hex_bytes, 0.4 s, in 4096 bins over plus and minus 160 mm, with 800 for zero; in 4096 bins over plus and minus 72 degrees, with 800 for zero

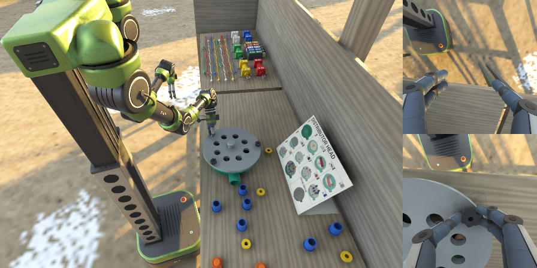R -4 949 921, 0 100 1, -16 -1 99, 22, tips 0 -21 144, 12 19 146, -12 19 146. L -248 851 1218, 0 100 -1, -5 1 100, 79, tips 0 49 145, 12 -47 147, -12 -48 147. Base. Camera 1888, -5 72 69, 100 7 0

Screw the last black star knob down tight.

7FC7FF7E77FD8007F1B588007678068008A97FD8008A87FE8008008008008008005E1800800800800800800800800800800800800
